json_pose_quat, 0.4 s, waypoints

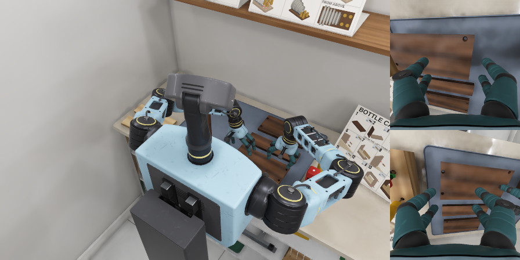R 516 -43 180, 2 18 -98, -12 98 17, 70, tips 18 -42 131, 19 44 132, -19 43 131, -19 -42 131. L 518 149 133, 1 -21 -98, 2 98 -21, 95, tips 19 56 131, 19 -56 131, -19 -56 131, -19 56 131. Base. Camera -380 -375 1291, 53 47 -71, 60 -80 -8
{"right": {"position": [0.516, -0.043, 0.180], "rotation": [0.013, -0.059, 0.994, 0.088], "gripper": 0.070, "thumb": [0.018, -0.042, 0.131], "index": [0.019, 0.044, 0.132], "middle": [-0.019, 0.043, 0.131], "ring": [-0.019, -0.042, 0.131]}, "left": {"position": [0.518, 0.149, 0.133], "rotation": [0.008, 0.007, 0.995, -0.103], "gripper": 0.095, "thumb": [0.019, 0.056, 0.131], "index": [0.019, -0.056, 0.131], "middle": [-0.019, -0.056, 0.131], "ring": [-0.019, 0.056, 0.131]}, "base": [0.000, 0.000, 0.000]}

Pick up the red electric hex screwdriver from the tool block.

{"right": {"position": [0.509, -0.087, 0.265], "rotation": [0.010, -0.237, 0.971, 0.039], "gripper": 0.055, "thumb": [0.018, -0.035, 0.131], "index": [0.019, 0.035, 0.132], "middle": [-0.019, 0.035, 0.131], "ring": [-0.019, -0.033, 0.131]}, "left": {"position": [0.518, 0.150, 0.133], "gripper": 0.096, "ring": [-0.019, 0.057, 0.131]}}
